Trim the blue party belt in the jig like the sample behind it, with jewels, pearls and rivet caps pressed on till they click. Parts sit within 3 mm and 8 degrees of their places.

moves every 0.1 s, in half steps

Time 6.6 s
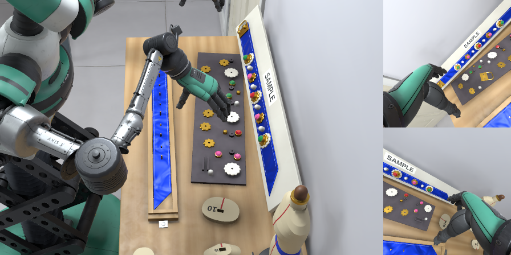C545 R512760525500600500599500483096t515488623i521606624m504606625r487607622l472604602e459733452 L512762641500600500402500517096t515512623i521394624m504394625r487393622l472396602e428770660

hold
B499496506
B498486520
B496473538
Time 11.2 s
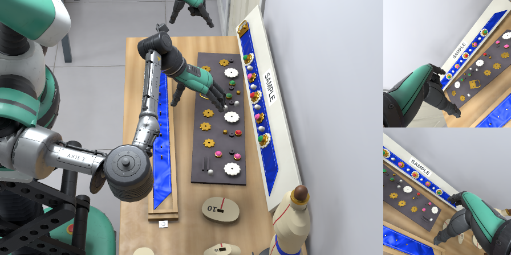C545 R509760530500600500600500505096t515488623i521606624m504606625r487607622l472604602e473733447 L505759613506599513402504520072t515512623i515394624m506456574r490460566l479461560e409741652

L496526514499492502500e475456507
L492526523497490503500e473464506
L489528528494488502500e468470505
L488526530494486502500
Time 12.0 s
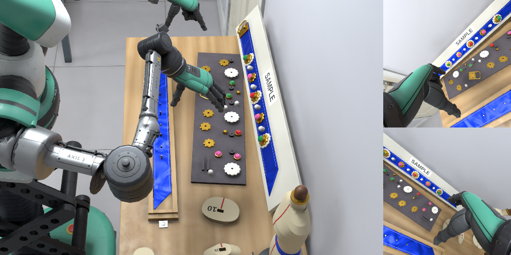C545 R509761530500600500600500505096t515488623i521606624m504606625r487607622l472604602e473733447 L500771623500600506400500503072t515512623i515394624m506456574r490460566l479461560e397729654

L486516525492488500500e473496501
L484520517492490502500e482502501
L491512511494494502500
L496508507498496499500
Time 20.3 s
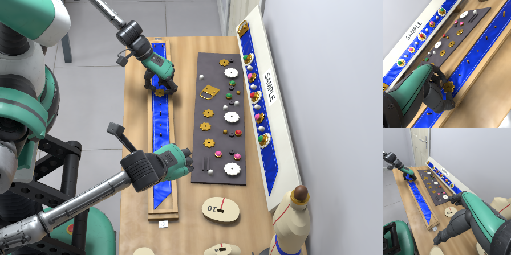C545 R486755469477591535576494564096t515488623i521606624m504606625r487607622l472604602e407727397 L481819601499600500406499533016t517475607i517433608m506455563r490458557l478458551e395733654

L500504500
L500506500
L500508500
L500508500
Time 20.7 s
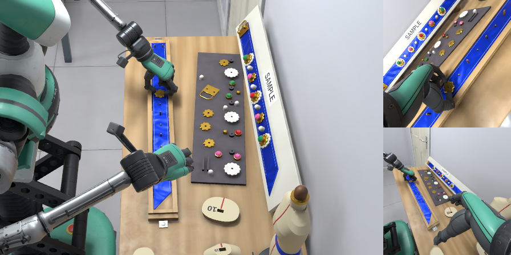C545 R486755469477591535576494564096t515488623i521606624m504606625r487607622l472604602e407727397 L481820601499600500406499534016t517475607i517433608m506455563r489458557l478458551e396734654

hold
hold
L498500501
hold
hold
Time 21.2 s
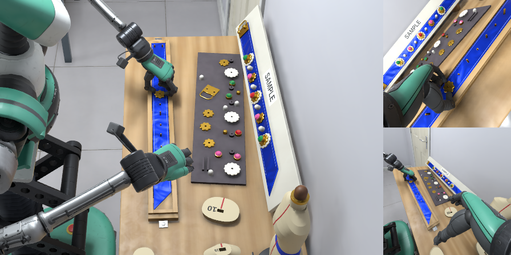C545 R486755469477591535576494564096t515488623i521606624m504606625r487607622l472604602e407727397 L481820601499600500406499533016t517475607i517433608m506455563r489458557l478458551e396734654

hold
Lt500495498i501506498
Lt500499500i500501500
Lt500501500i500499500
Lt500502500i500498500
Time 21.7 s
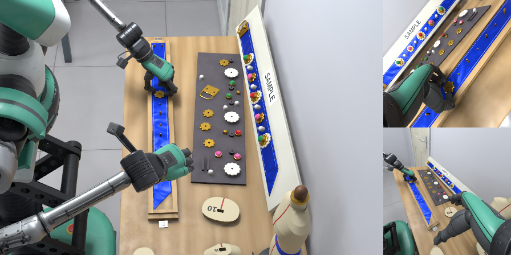C545 R486755469477591535576494564096t515488623i521606624m504606625r487607622l472604602e407727397 L481821601499600500406499533017t517476607i517432608m506455563r489458557l478458551e396734654

Lt500503500i500497500
Lt499506500i499493500m500501504r500500502l501502502
Lt498509502i498490501m500501507r501503504l501502503
Lt499507501m500502507r500502506l501502506
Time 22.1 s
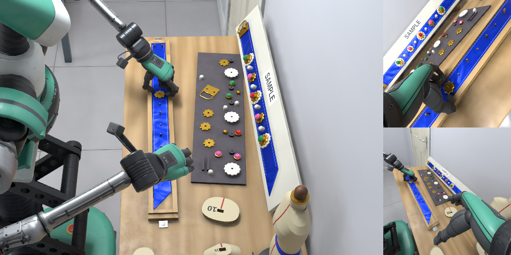C545 R486755469477591535576494564096t515488623i521606624m504606625r487607622l472604602e407727397 L481820601499600500406499534028t516484608i516425608m506456569r490459559l479460554e396734654

Li499494501m500500506
Lt500501500m500500504
Li500496501r500500502l500500502
Li499496501r500500502l500500502
Lm500500501r500500502
Li499496501r500500502
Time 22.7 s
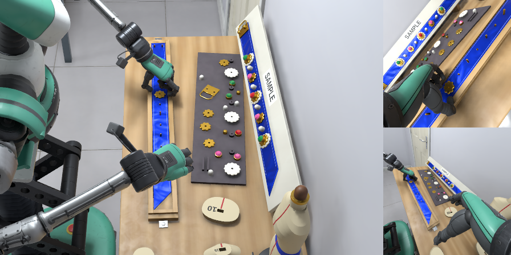C545 R486755469477591535576494564096t515488623i521606624m504606625r487607622l472604602e407727397 L481820601500600500406500534032t516486608i516421609m506456574r490460565l478461559e396734654

L502494499
L500482500
L503464495i500499500
L509448487i501502500
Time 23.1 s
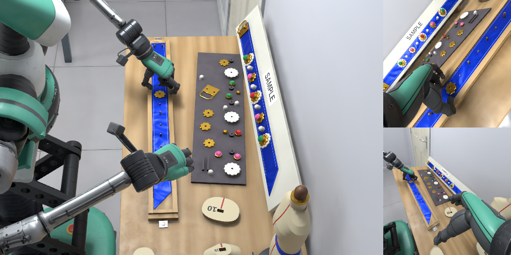C545 R486755469477591535576494564096t515488623i521606624m504606625r487607622l472604602e407727397 L481816601499600500406499533033t516486608i515418610m506456574r490460566l478461559e395732654

L524446466
L543456440
L556472420i500501499
L563488414500498500500e598548485
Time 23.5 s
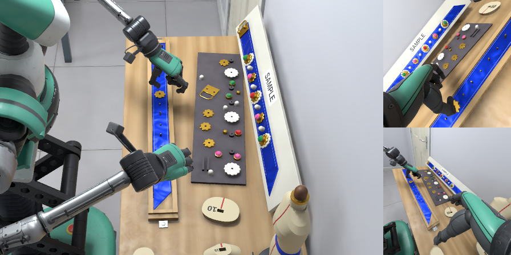C545 R486755469478591535576494564096t515488623i521606624m504606625r487607622l472604602e407727397 L489807589499600500406499534032t516486608i516420609m506456574r490460566l478461559e404738653

L563498414e603544475
L563500414e602542465
L560502412e600542455
L562498412499498498500
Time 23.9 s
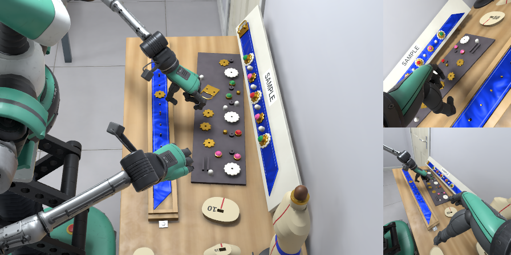C545 R486755469478591535576494564096t515488623i521606624m504606625r487607622l472604602e407727397 L502807571499600501406499533032t516486608i516421609m506456574r490460566l478461559e426747645

L561500414
L563498414
L561500414
L560500412499498498500
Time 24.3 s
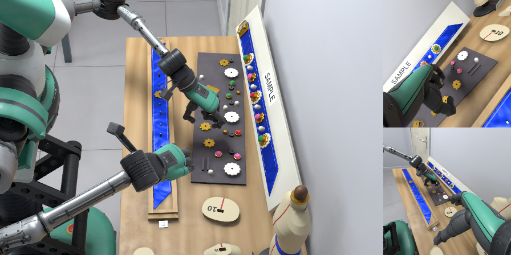C545 R486755469477591535576494564096t515488623i521606624m504606625r487607622l472604602e407727397 L516807552499600501405499532032t516486608i516421609m506456574r490460566l478461559e445754631

L561500414e567510421
L563500414e564502416
L558506419
L552514425
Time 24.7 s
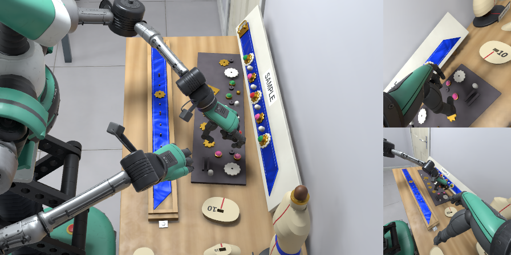C545 R486755469477591535576494564096t515488623i521606624m504606625r487607622l472604602e407727397 L528808533500600501405499531032t516486608i516421609m506456574r490460566l478461559e458755613

L540522443
L524530468
L511528489499498498500
L504516499
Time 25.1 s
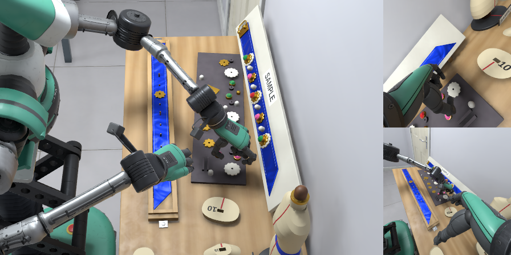C545 R486755469477591535576494564096t515488623i521606624m504606625r487607622l472604602e407727397 L534813525500600501405500531032t516486608i516421609m506456574r490460566l478461559e462758602

hold
hold
hold
L501516502500502500500
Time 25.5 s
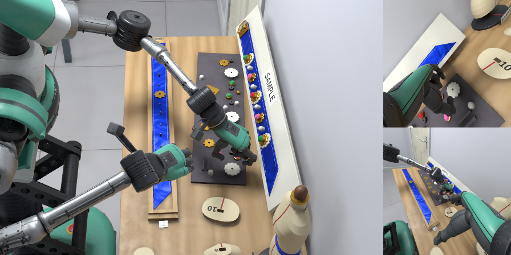C545 R486755469477591535576494564096t515488623i521606624m504606625r487607622l472604602e407727397 L535814525501600501405500531032t516486608i516421609m506456574r490460566l478461559e461758602

L501532502
L500534500
L500526500
L500518500
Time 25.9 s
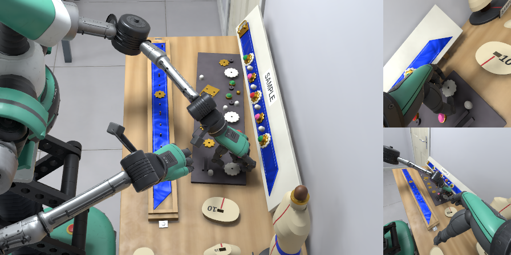C545 R486755469477591535576494564096t515488623i521606624m504606625r487607622l472604602e407727397 L535820525500600501405500532032t516486608i516421609m506456574r490460566l478461559e461761601

L500512500
hold
L501502502
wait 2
L498500501t500497498i500503499
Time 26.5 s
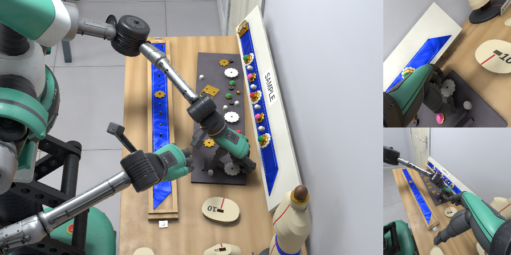C545 R486755469477591535576494564096t515488623i521606624m504606625r487607622l472604602e407727397 L535822525500600500405500532032t516486608i516421609m506456574r490460566l478461559e460762601

Lt501495498i501505499
hold
Lt501495500i501505500
Lt500496500i500505500
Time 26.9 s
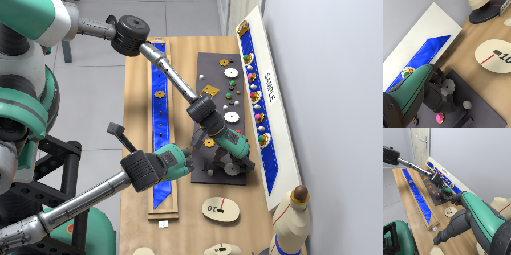C545 R486755469477591535576494564096t515488623i521606624m504606625r487607622l472604602e407727397 L535822525500600501405500532024t517481607i517426608m506456574r490460566l478461559e460762601

Lt499500500i500501500
Lt500497499i500503498m500500498r500500498l501500499
Lm500500497r500500497l501500498
Lt501496499i501504499m500500497
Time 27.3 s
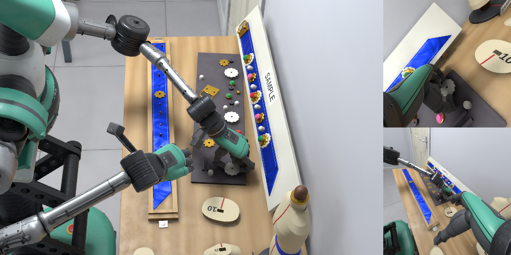C545 R486755469477591535576494564096t515488623i521606624m504606625r487607622l472604602e407727397 L535821525500600500405500532024t516481606i517426607m506456572r490460564l479461558e460762601

L500492500t500496499m500500497r500500497l500500498
L500484500t500495499i501505499m500500497l500499498e504488505
L500468500i500506499m500500497r500499498e506482507
L496456499t500494498i500507498m500500497r500499498l500499498e505480511
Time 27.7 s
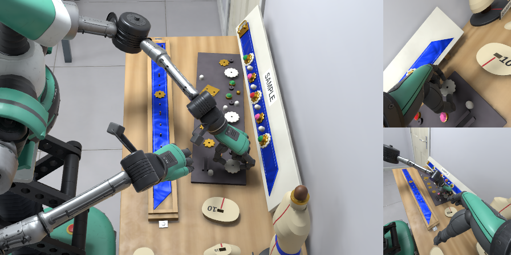C545 R486755469477591535576494564096t515488623i521606624m504606625r487607622l472604602e407727397 L535817525500600501405500531024t517480607i516427608m506456568r490459561l479460556e461760602

L480438502500498500500
L460430507500496500500t500492498i501508497m500499498r500499497l500499498
L432442511500496500500
L411466515500494500500t500491498i501509497m500499498r500499498l500499498
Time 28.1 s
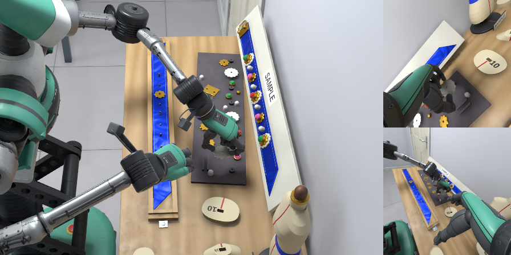C545 R486755469477591535576494564096t515488623i521606624m504606625r487607622l472604602e407727397 L524805527501600500404501529024t516480607i516427608m506455566r490458559l478459553e460756609

L399486516501494502500e472500549
L397496517501494502500t501489497i502511496m500500498r500499498l500500498e471502545
L395500517501494502500e470504542
L397502517501494502500e471508537
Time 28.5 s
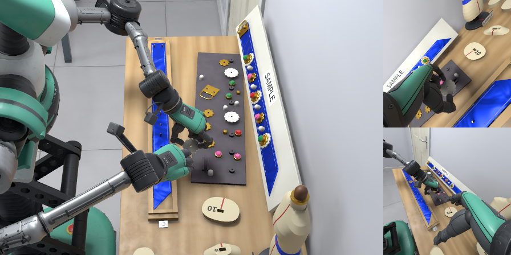C545 R486755469477591535576494564096t515488623i521606624m504606625r487607622l472604602e407727397 L502804531501600500403501524024t517480607i517427608m506455564r490457557l478459551e454757619

L404502514501496502500e473508530
L415504514501496502500e477510523
L434510510e483510515
L456516506501498502500e488510510
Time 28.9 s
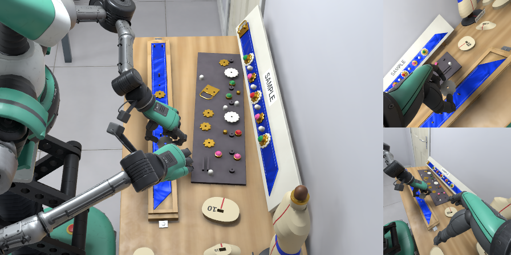C545 R486755469477591535576494564096t515488623i521606624m504606625r487607622l472604602e407727397 L486805534501600500402501522024t517480607i517427608m506455564r490457556l478459551e449759625

L480518502
L494518502
L498516501
L500514500
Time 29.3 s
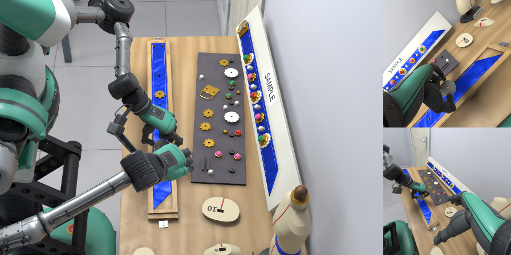C545 R486755469477591535576494564096t515488623i521606624m504606625r487607622l472604602e407727397 L484809534500600500402500521024t517480607i517427608m506455564r490457556l478459551e447760625

L500508500
hold
hold
L501502502488500501500
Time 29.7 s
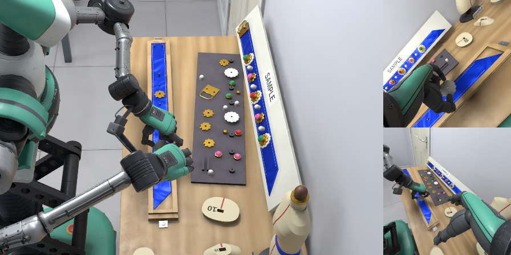C545 R486755469477591535576494564096t515488623i521606624m504606625r487607622l472604602e407727397 L484809534500600499402500521024t517480607i517427608m506455564r490457556l478459551e447761625

L501506502476500505500
L499506504470500504500
L499504504470500504500
L499504502470500504500
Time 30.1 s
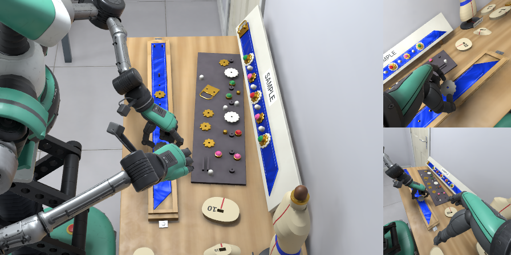C545 R486755469477591535576494564096t515488623i521606624m504606625r487607622l472604602e407727397 L484810534496597478402501521024t517480607i517427608m506455564r490457556l478459551e440761632

L501506502471500506500
L501512502480500503500
L501516502
L498512501
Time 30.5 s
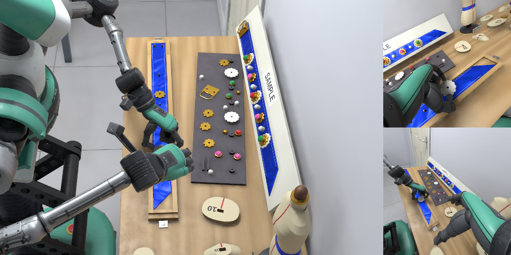C545 R486755469477591535576494564096t515488623i521606624m504606625r487607622l472604602e407727397 L484813533494594467402501521024t517480607i517427608m506455564r490457556l478459551e434762636

hold
hold
L499510498e504498499
L499520498
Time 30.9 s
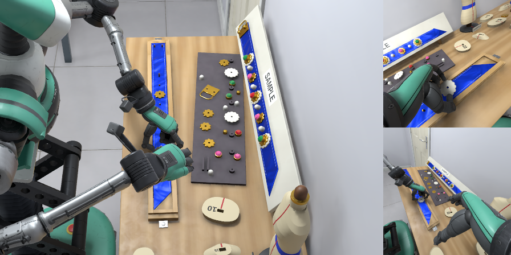C545 R486755469477591535576494564096t515488623i521606624m504606625r487607622l472604602e407727397 L484815533494594467402501521024t517480607i517427608m506455564r490457556l478459551e434762636

L500520500
L500514500
hold
L498502501
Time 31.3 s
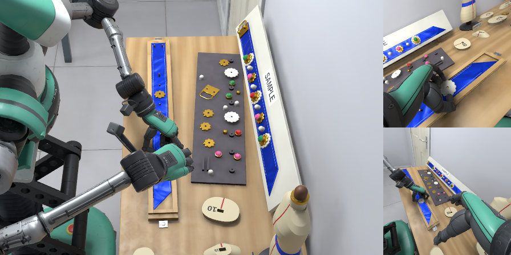C545 R486755469477591535576494564096t515488623i521606624m504606625r487607622l472604602e407727397 L484817533494594467402501521024t517480607i517427608m506455564r490457556l478459551e434763635

hold
hold
L500506500
L500510500
